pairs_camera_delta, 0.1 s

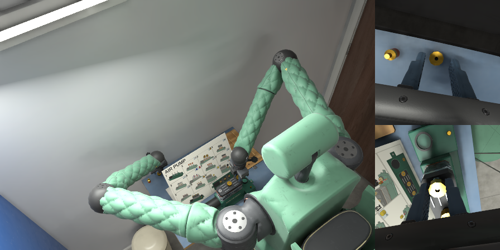R 278 283 1665, 10 64 76, 47 64 -60, 24. L -179 278 1867, -4 44 89, 84 -47 27, 38. Base. Camera 1636, -10 -64 -76

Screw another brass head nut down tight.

R: position x=+0 y=+0 z=+0 rotation rx=+0.6 ry=+3.5 rz=+4.2 grip=-24 | L: position x=+0 y=+0 z=+0 | base forward=+0 left=+0 turn_left=+0.0
